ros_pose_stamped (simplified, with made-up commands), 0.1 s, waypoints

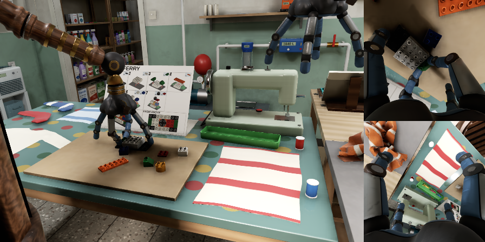R 648 -362 1102, 0 0 -100, 0 100 0, 195, tips 0 -110 179, 109 0 179, 0 109 179, -109 0 179. L 556 255 800, 0 0 -100, -98 -21 0, 27, tips 0 24 177, 115 0 176, -1 -23 177, -116 0 177. Camera -168 -441 1225, 80 48 -35, 49 -87 -5
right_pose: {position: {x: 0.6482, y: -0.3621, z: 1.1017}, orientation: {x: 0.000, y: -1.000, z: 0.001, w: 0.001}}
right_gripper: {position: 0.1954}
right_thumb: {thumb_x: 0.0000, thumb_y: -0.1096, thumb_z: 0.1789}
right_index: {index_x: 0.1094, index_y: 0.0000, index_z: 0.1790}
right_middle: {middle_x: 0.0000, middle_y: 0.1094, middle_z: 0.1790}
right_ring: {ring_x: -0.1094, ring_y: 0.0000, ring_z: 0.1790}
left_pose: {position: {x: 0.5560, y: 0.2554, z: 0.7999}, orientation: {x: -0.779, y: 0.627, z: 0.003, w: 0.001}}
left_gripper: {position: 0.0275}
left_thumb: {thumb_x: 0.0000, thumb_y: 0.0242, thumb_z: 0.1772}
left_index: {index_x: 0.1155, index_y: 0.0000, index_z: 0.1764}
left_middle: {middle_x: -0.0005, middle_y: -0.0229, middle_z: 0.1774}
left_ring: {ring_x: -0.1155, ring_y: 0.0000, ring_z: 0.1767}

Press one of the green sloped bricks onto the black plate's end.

right_pose: {position: {x: 0.6471, y: -0.3628, z: 1.1022}, orientation: {x: 0.000, y: -1.000, z: 0.000, w: 0.001}}
left_pose: {position: {x: 0.5556, y: 0.2553, z: 0.7986}, orientation: {x: -0.777, y: 0.629, z: 0.003, w: 0.002}}
left_gripper: {position: 0.0288}
left_thumb: {thumb_x: 0.0000, thumb_y: 0.0250, thumb_z: 0.1772}
left_index: {index_x: 0.1156, index_y: 0.0000, index_z: 0.1765}
left_middle: {middle_x: -0.0006, middle_y: -0.0244, middle_z: 0.1773}
left_ring: {ring_x: -0.1160, ring_y: 0.0000, ring_z: 0.1765}
